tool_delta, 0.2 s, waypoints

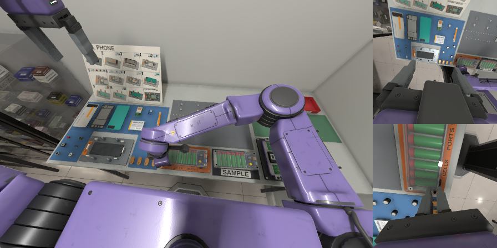R -92 534 152, 0 100 0, 20 0 -98, 15. L -300 184 327, 0 100 0, 99 0 -12, 94. Base. Head 7 58. Camera 1382, 0 85 53, 100 0 0

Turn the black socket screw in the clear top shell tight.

R500499499500500445504 B501500500
